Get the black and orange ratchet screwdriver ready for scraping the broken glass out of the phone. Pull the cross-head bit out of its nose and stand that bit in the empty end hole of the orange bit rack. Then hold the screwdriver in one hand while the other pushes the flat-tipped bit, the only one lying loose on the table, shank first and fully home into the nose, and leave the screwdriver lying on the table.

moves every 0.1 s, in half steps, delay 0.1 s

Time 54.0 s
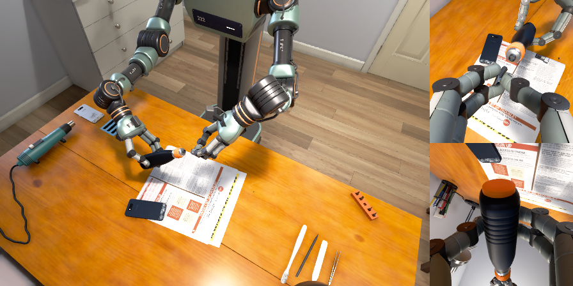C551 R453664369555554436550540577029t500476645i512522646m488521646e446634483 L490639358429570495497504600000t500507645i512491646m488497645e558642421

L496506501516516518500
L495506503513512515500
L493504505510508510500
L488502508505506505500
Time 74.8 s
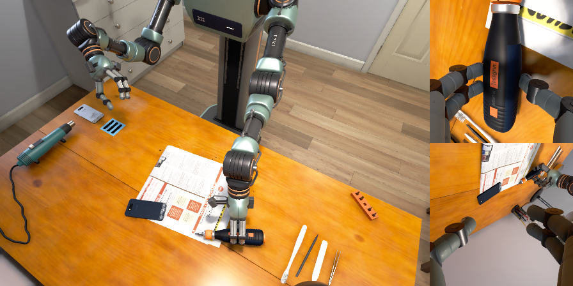C551 R423643412544558432577436496059t500462645i512537647m488537647e431657506 L518691320503590457511542590036t500527644i512474646m488473646e543635420

R499498504 L499494506
hold
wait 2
Lt500485496i500512497m500512497
Lt500501500i500501500m500501500
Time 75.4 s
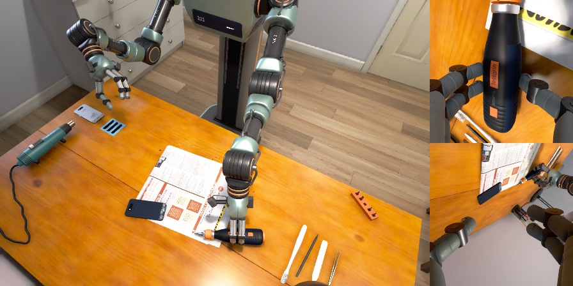C551 R423643412544558432577436496059t500462645i512537647m488537647e431657506 L518691320503590457511542590037t500527645i512473646m488473646e543636420

Lt500501500i500499500m500499500
Lt500502500i500497500m500497500
Lt500502500i500496500m500496500
Lt500504500i500495500m500495500
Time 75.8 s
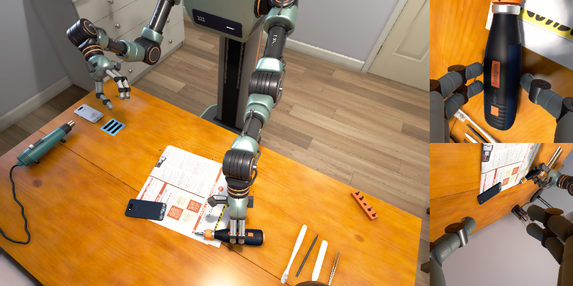C551 R423643413544558432577436496059t500462645i512537647m488537647e431657506 L518690320503590457511542590043t500530645i512471646m488471646e543636420

Lt500504500i500496500m500496500
Li500497500m500497500
hold
Lt500502500
L500488508t500506500i500494500m500494500
